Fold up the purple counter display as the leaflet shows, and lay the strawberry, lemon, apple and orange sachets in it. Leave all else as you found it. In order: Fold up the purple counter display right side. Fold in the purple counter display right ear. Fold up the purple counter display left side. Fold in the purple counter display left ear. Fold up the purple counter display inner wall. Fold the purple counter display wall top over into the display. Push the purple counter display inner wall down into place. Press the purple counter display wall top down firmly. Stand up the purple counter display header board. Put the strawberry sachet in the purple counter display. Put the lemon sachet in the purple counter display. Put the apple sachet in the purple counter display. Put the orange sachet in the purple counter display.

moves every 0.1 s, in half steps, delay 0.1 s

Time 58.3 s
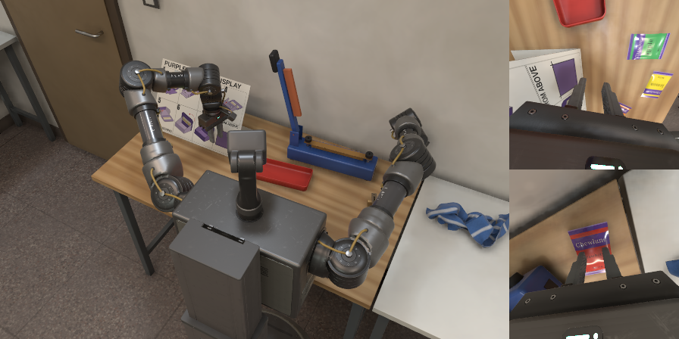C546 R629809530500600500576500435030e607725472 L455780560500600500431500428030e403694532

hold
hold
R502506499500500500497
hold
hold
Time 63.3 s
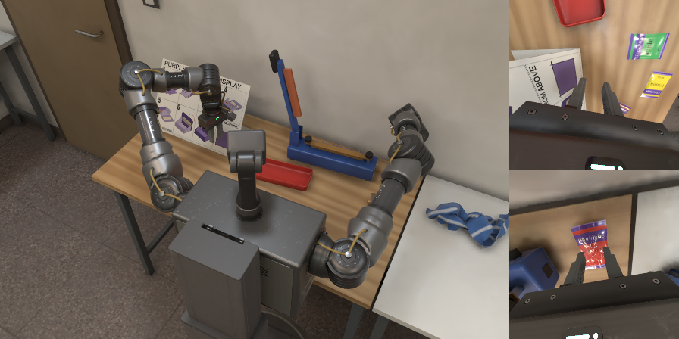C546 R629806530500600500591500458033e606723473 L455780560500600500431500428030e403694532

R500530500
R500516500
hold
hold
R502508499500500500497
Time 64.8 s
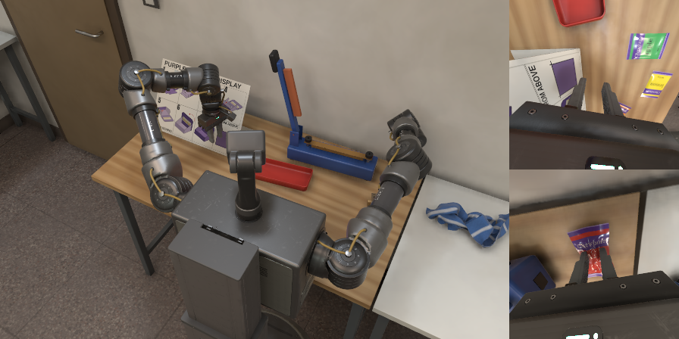C546 R629810531500600500591500458021e606726473 L455780560500600500431500428030e403694532

hold
R500508500500500500497
hold
R501508497500500500497
hold
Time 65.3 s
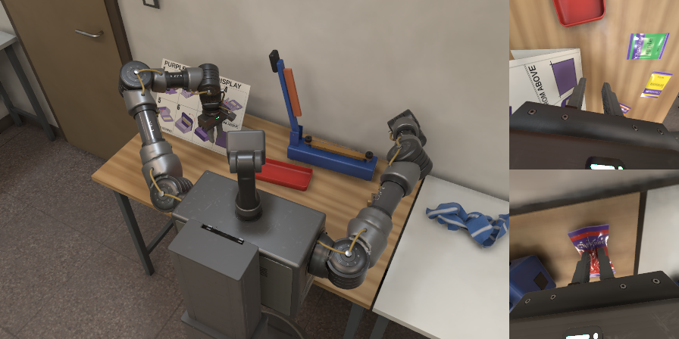C546 R628810531500600500591500458013e606725473 L455780559500600500431500428030e403694532

R502508499498500501497
hold
R500508500500500500497
R500508500500500500500
R500508500500500500497
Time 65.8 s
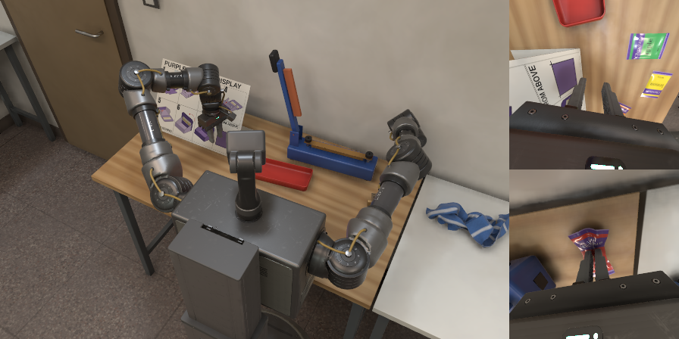C546 R628810531500600500591500458006e606726473 L455780560500600500431500428030e403694532

hold
hold
hold
R501510497
R501508497
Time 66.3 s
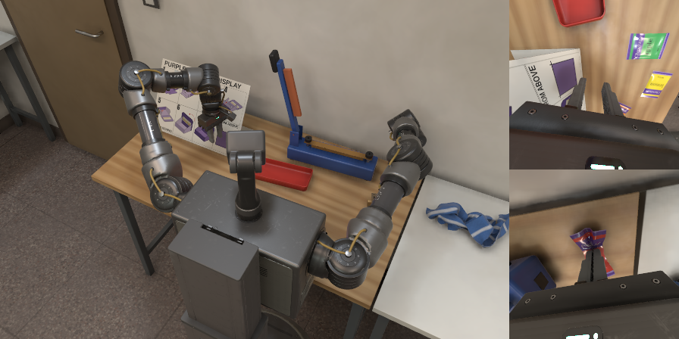C546 R629810531500600500590500457002e606725473 L455780559500600500431500428030e403694532

R500496500
R500482500498496501500
R500458500498484501500
R499436498500470500500
R499418498500462500500
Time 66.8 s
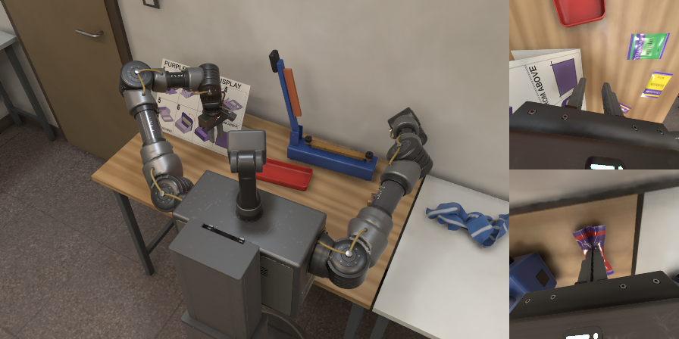C546 R629805531500600500593500463002e605721473 L455780560500600500431500428030e403694532

R499412498500458500500
R498410501500458500500
R493412498500458500500
R478418493500458500500
R460428490500458500500
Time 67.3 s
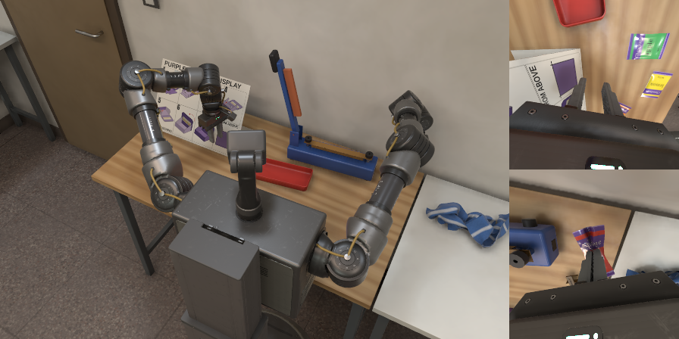C546 R628785530500600500600500496002e601707471 L455780560500600500431500428030e403694532

R439444485500458500500
R426462481498458501500
R419474479498458501500
R416482480500460500500
R416484480500460500500
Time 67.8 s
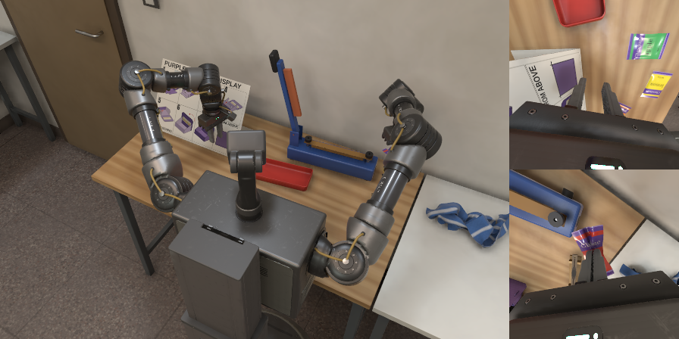C546 R612774527500600500595500530002e602694464 L455780560500600500431500428030e403694532

R415484479501458502500
R415484479499458503500e489464483
R413484479499458503500
R418484480500458500500
R425486481500458500500
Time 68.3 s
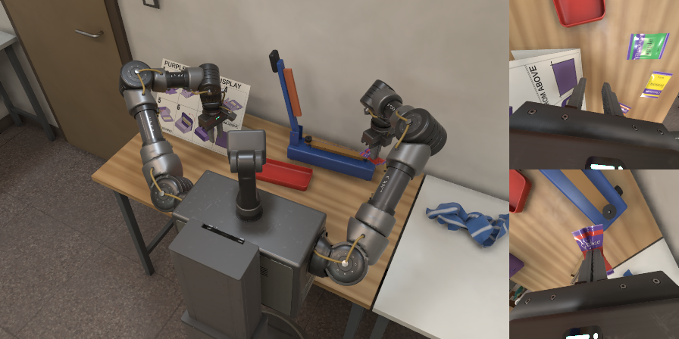C546 R592770522500600500580500560002e600686460 L455780560500600500431500428030e403694532

R441488484500460500500
R453492488498462501500
R472496493500474500500
hold
R497500499501498502500
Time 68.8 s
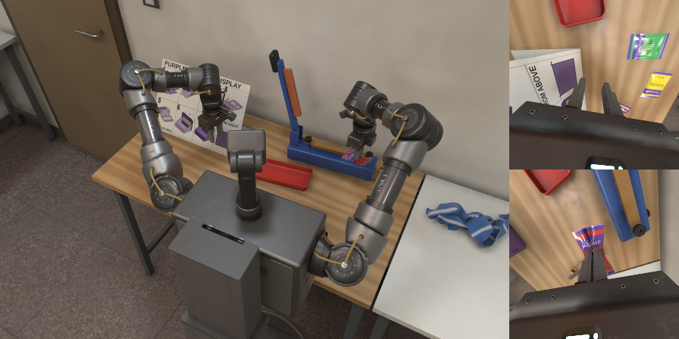C546 R580768519501600500560500580002e597683459 L455780560500600500431500428030e403694532

hold
hold
hold
B499500500
B491500503
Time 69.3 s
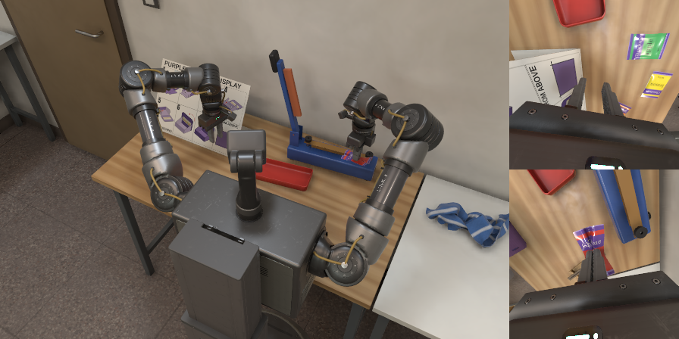C546 R580768519500600500560500580002e597683459 L455780560500600500431500428030e403694532

B477500508
B462499514
B449499520
B443499521
R497496497 B443499520
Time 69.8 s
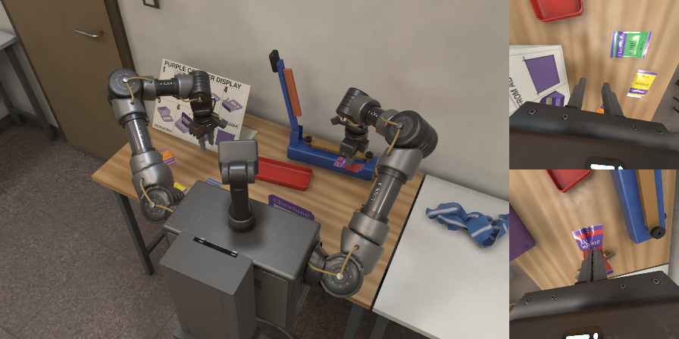C546 R569768507500600500557500582002e586683446 L442780543500600500433499425030e389694511

B450499518
B461499514
B477499507
hold
hold
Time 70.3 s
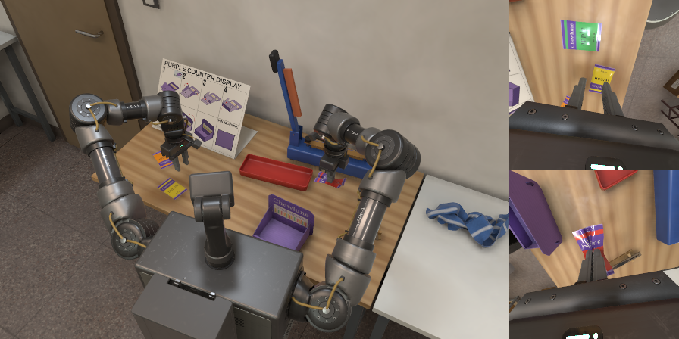C546 R554767492500600501553500585002e577683435 L426780522500600500437500422030e377694491

hold
hold
hold
R499496496
hold
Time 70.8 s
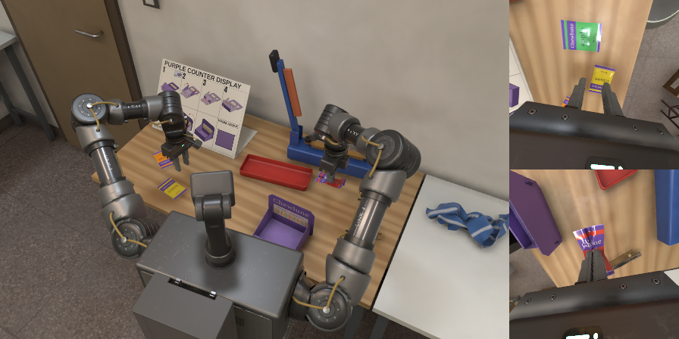C546 R555768493500600500553500585002e577683435 L427780523500600500437500422030e377694491

hold
B500500500
hold
hold
hold
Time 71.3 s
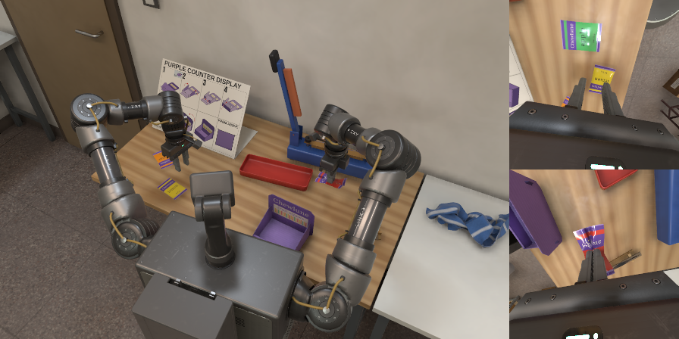C546 R555768493500600500553500585002e578683435 L427780523500600500437500422030e378694491

hold
R484488491505500496500 L481516501
R464476479511500494500 L462534501
R437476462514500491500 L442554500
R418484452514500491500 L439560502
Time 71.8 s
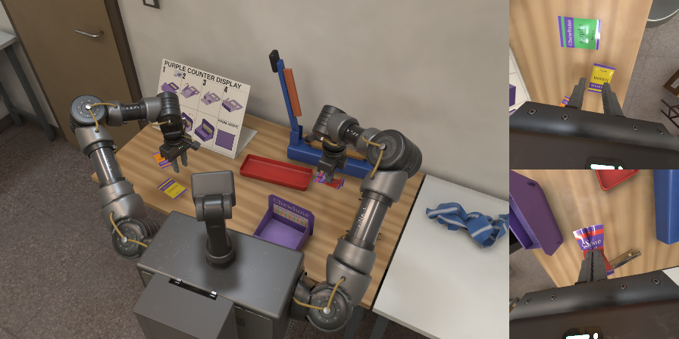C546 R552765491502600504553495585002e577679432 L423784523500600500437500422030e373698491

R409494445514500491500 L448558503
R409498445514500492500e466472494 L463550503
R408502443514498492500e452472499 L482530503
R410506444514498492500e442474505 L494512500
R416526448514500491500e434488518
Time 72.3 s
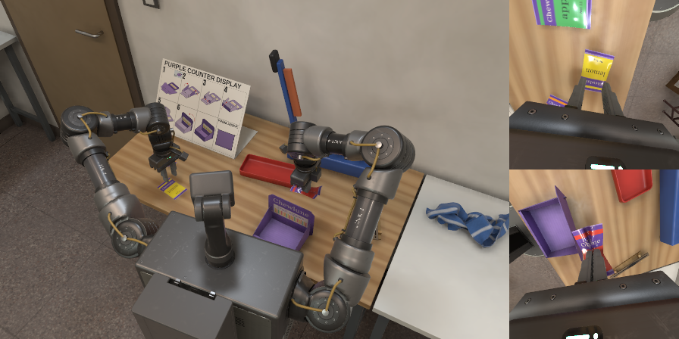C546 R530764478510598516552481584002e568673431 L414796524500600500437500422030e367705491

R430550456514500491500e431504532
R453574473512500491500e438524545
R479584489512500493500e447536548
R496578500512500493500e457540544
R503564501514500492500
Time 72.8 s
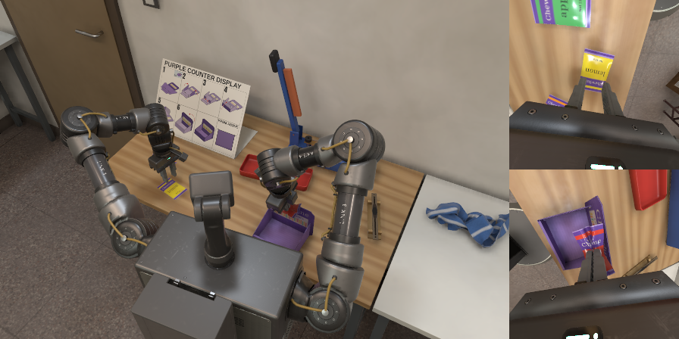C546 R518779471517595527550468581002e554678440 L414796524500600500437500422030e367705491

R500536500
hold
R500500500
hold
hold
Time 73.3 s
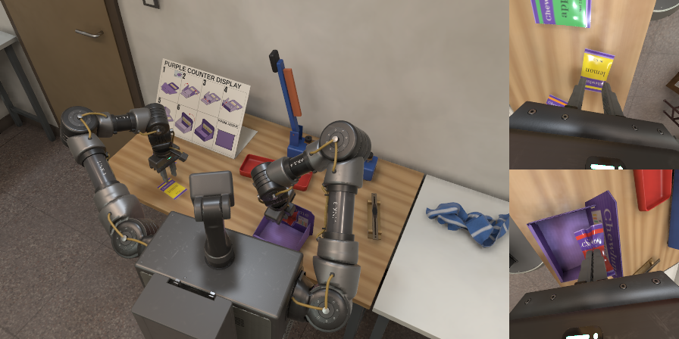C546 R518785471519593532549463579002e551681443 L414796524500600500437500422030e367705491

hold
hold
hold
hold
hold
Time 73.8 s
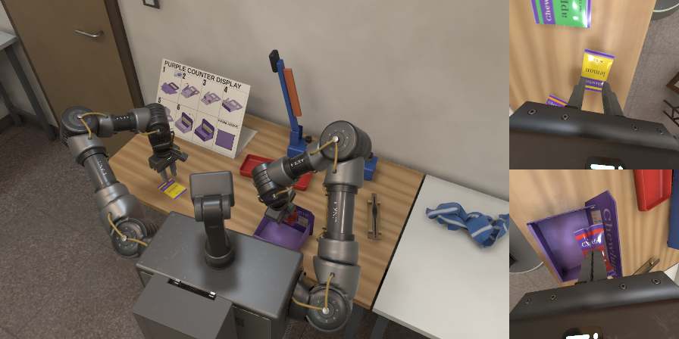C546 R518785471519593532549463579002e551681443 L414796524500600500437500422030e367705491

hold
hold
hold
hold
hold
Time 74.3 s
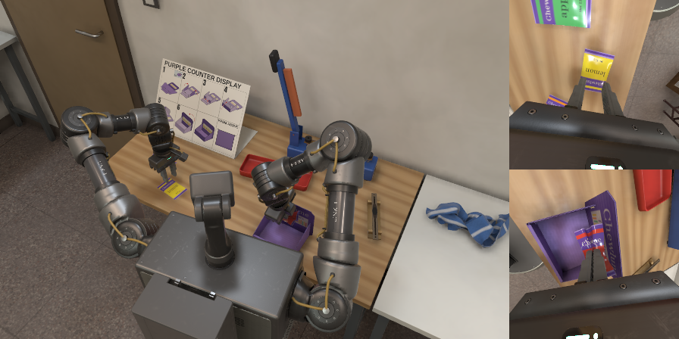C546 R518785471519593532549463579002e551681443 L414796524500600500437500422030e367705491

hold
hold
R499532498500498500500 L499530498e495528508
R497566499 L499560496e493552515
R497592499 L497574497
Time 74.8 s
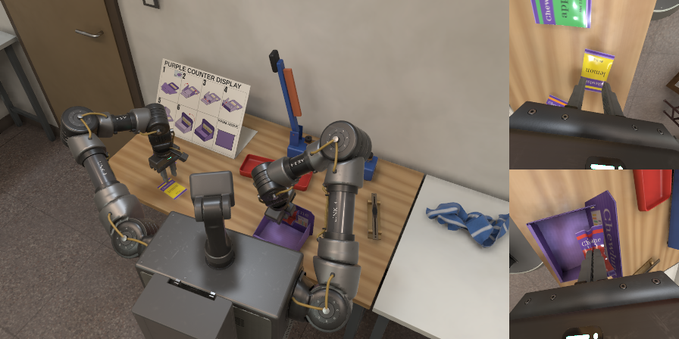C546 R518788470519593532549463579002e550685446 L414798523500600500437500422030e367709492

R498592501 L498564501
R499578498 L500544500
R501556497 L501526497e498524505
R501530497
hold
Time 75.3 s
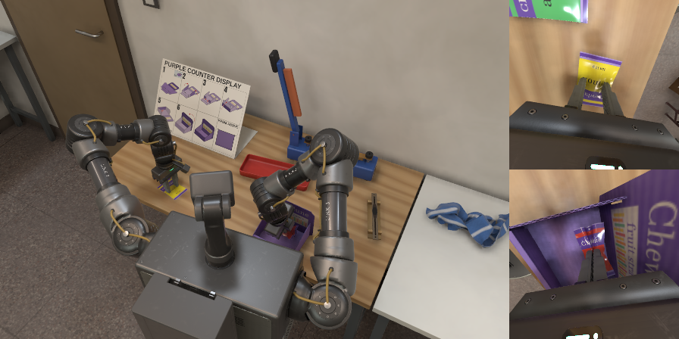C546 R518806470519593532548463579002e546699454 L414810523500600500437500422030e366716494

hold
R500500500500498500532 L500506500500500500497
hold
hold
R501502502 L498506501500500500497
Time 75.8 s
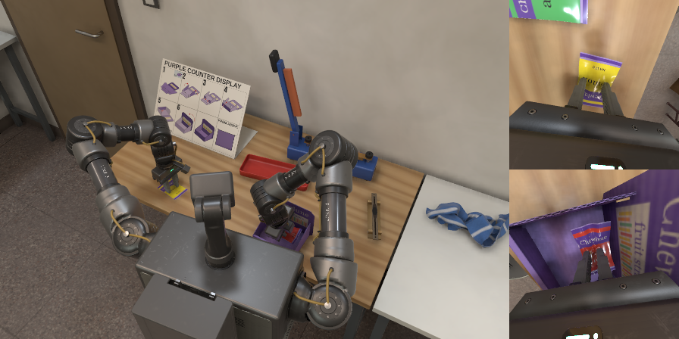C546 R518807470519593532548463580027e546699454 L414810523500600500437500422027e366716494

hold
hold
hold
L498506501500500500497
hold
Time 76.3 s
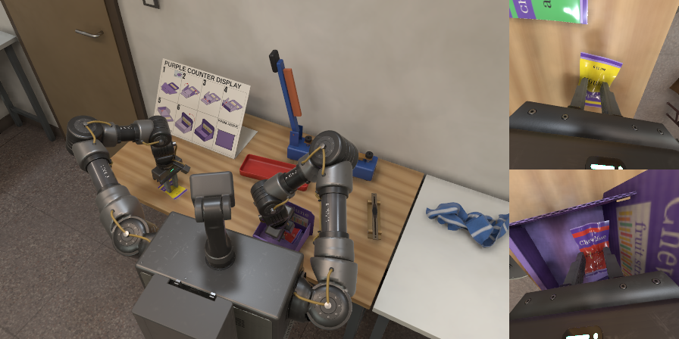C546 R518807470519593532548463580034e547699454 L414810523500600500437500422021e366716494

L498504501500500500497
hold
L498504501500498500497
hold
L499504498500500500497
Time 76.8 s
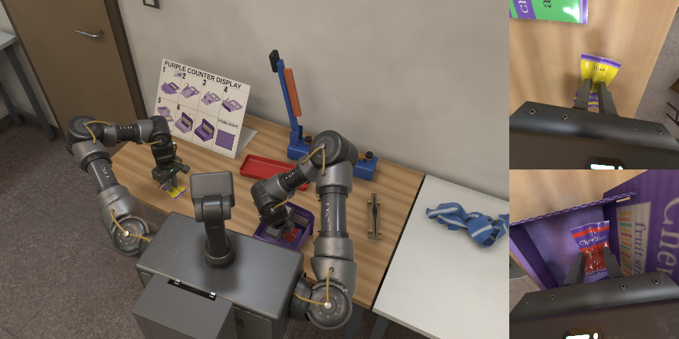C546 R518807470519593532548463580034e547699454 L414810523500600500437500422016e366716494

hold
L500504500500500500497
L498506501
L498506501500500500497
hold
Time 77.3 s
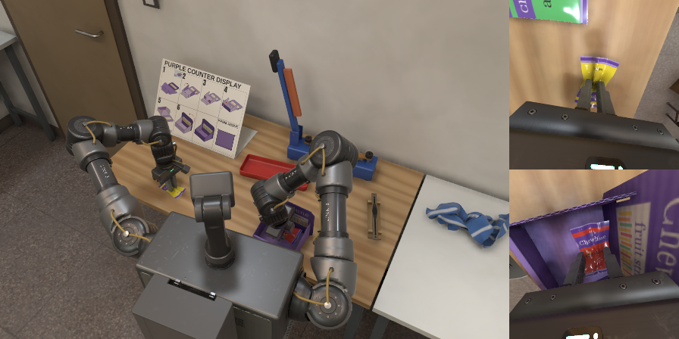C546 R518807470519593532548463580034e547699454 L414810523500600500437500422006e366716494

L500506500500500500497
hold
hold
hold
hold
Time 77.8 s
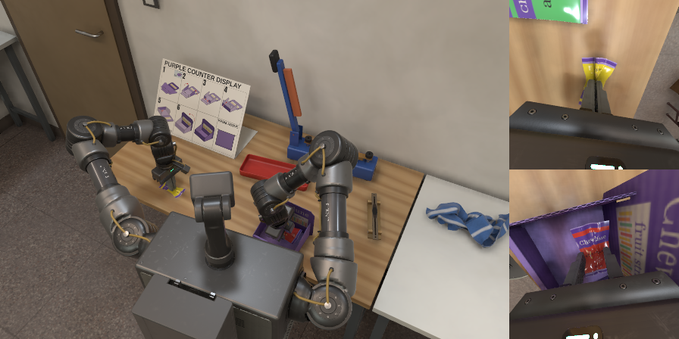C546 R518807470519593532548463580034e547699454 L414810523500600500437500422002e366716494

hold
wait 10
R500472500 L500488500
R498440501500502500497e505444473 L500468500
R497406497496502501500 L500436500500498500500
R495388487491500505500 L500414496
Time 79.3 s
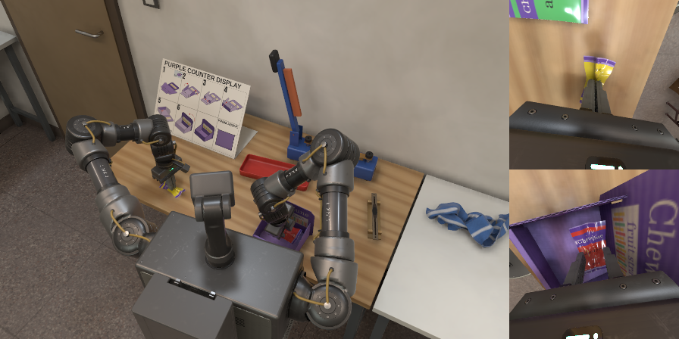C546 R518800471519593532548463579030e548691450 L414807524500600500437500422002e366714493

R494378479488500507500 L506394493500496500500
R502386478488500507500 L517394489e509432479
R538410492488500507500 L546416474500496500500e530428489
R577434512486500509500 L573446455e546440502
R607462528486500509500 L593476441498498501500e555462516
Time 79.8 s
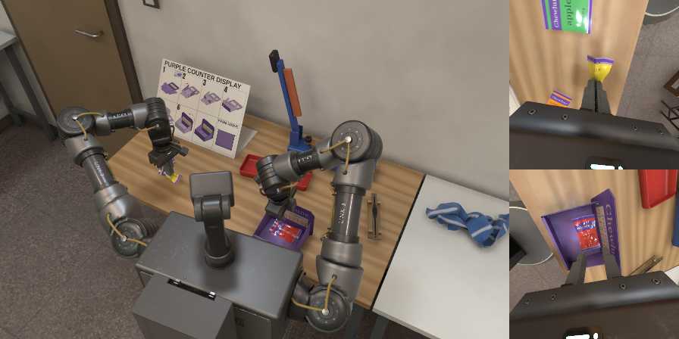C546 R521775467514596523550473583031e565675435 L418785520500600501439501421002e369700490

R617476537486500509500 L602490440498496501500e564472523
R614484542488500507500 L603498438e574476526
R611484544488500507500 L599500435e581478527
R606494550489500504500 L599500435499498498500e588478524
R599506559488500507500 L602500436499496498500e593478520
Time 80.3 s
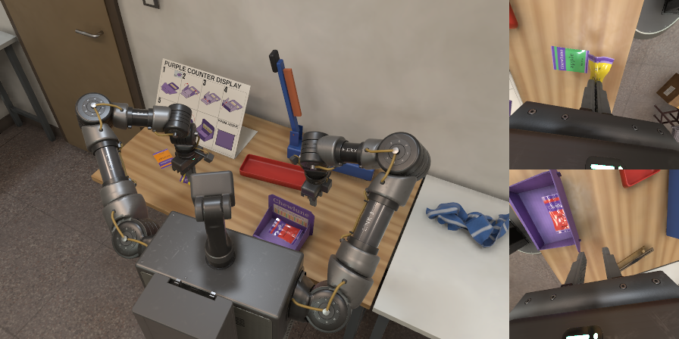C546 R547769477507599512551486585031e585679427 L442782506500600500441500419002e387693495

R566532567488500507500 L602502436e598480516
R526550569488500507500 L602500436500496500500
R490556557489500506500 L602500436
R475548541491500505500 L600500437497496499500
R478530521495500504500 L600500437
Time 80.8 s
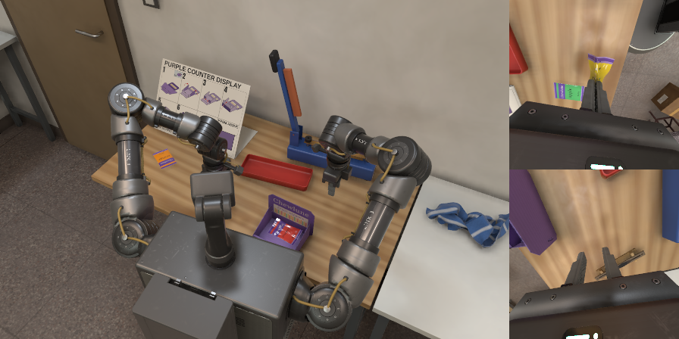C546 R557778491501600502552498586031e582690437 L466783491499600501443500418002e413689498

L602498436499496498500
R496502501500500500500 L602498436
L603498433
L601498434500498500500
L598500437500496500500
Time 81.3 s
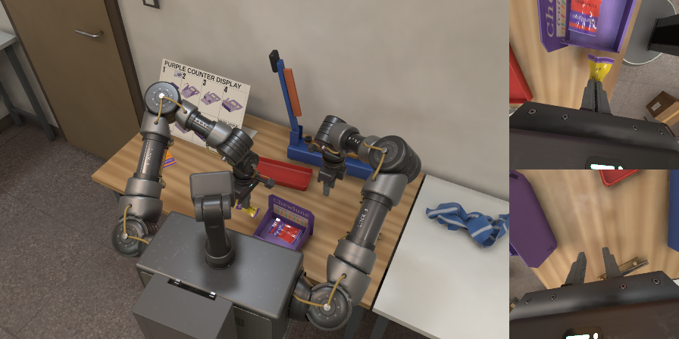C546 R555780493500600500552500586031e581691439 L490782475500600500445500416002e440689495

L593500441
L587504446499496498500
L569512455
L550520468e554512478
R500500500 L528516483500498500500
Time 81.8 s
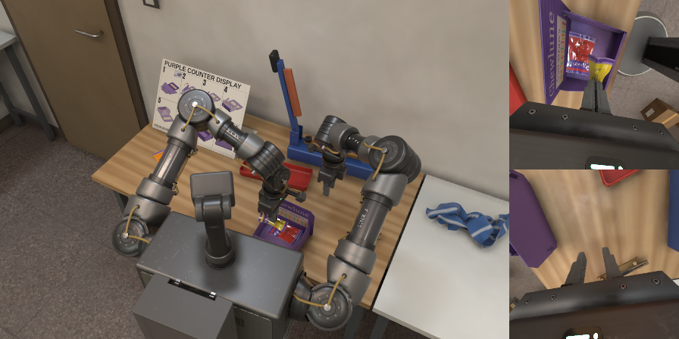C546 R555780493500600500552500586031e581691439 L510783463500600500448500415002e460691487

hold
L500500500
L498500501499500498500
L498500501
hold
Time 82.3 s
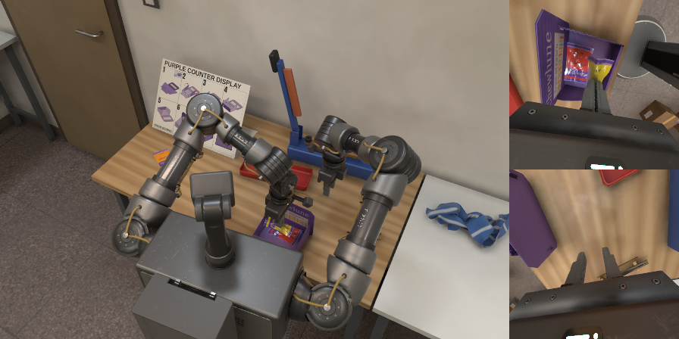C546 R555780493500600500552500586031e581691439 L513785462500600500448500414002e461691487

L500518500
L498552501500502500500
L498582501
L499596503500502500500
L500588500
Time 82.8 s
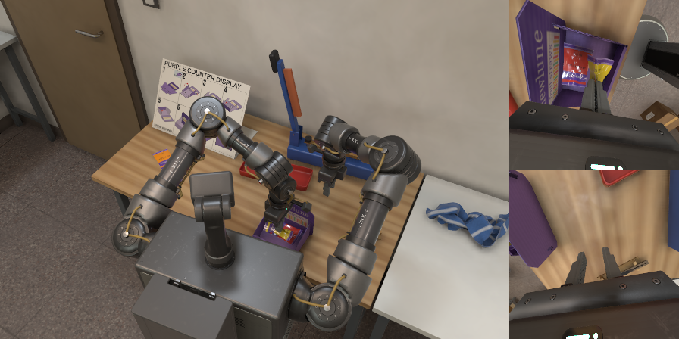C546 R555780493500600500552500586031e581691439 L513795462500600500448500415002e465700490

L499570498
L499544498500500500532e515528501
L500520500
hold
hold
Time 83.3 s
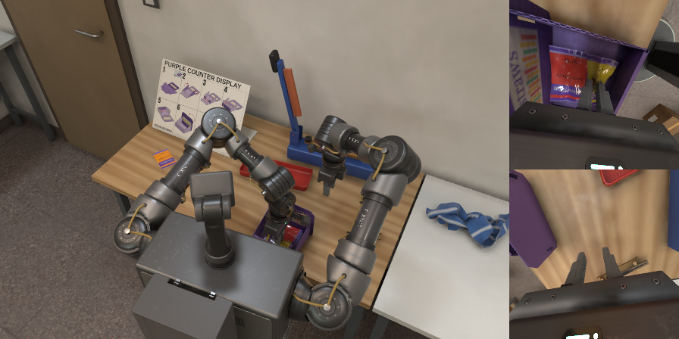C546 R555781493500600500552500586031e581691439 L513808462500600500447500415023e468707491

hold
hold
hold
hold
hold
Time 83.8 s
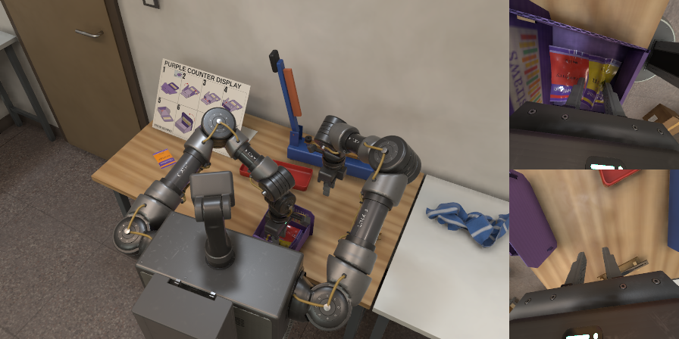C546 R555780493500600500552500586031e581691439 L513808462500600500447500415034e468707491

hold
hold
L500496500
L500478500
L500454500
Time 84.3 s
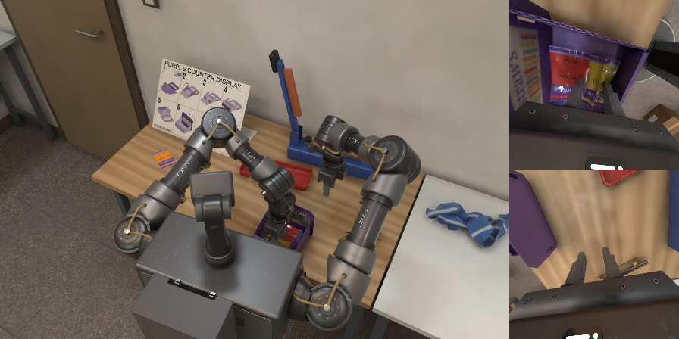C546 R555781493500600500552500586031e581691439 L513807462500600500447500415034e468706491

L498426501
L494408502500504500496
L484404515502516499500
L468416529500530500500
L450444549500540500500e427450510
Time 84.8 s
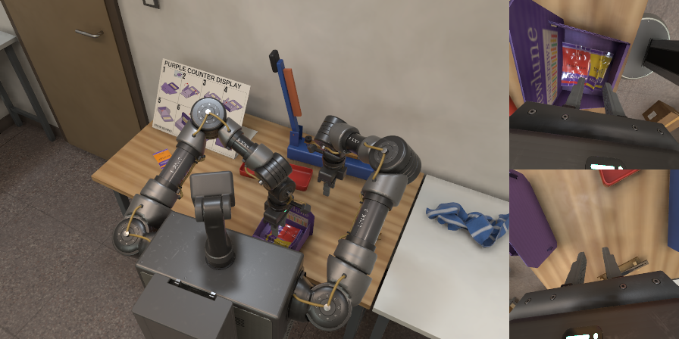C546 R555780493500600500552500586031e581691439 L511789463500600500442500418030e459693489

L435470561500542500500
L425488569500542500500
L425496569500542500500
L424500571501542502500
L426500571501542502500
